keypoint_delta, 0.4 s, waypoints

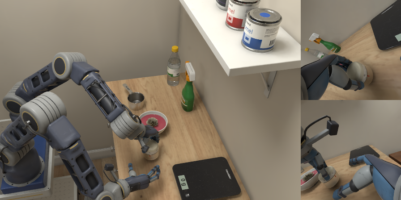R -26 911 660, 17 33 93, 98 0 -17, 81, tips 12 -11 103, 20 88 105, 5 90 105, -8 34 55. L -5 915 766, 0 100 0, -68 0 -73, 55, tips 13 -8 106, 18 -76 106, 3 -75 105, -10 -73 102. Camera 985, 0 66 75, 100 0 0

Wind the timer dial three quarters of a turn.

R500500500t500500500i500501499m500500500r500500500 L499512500511499510490499489t501470494i499521499m500511499r500499500
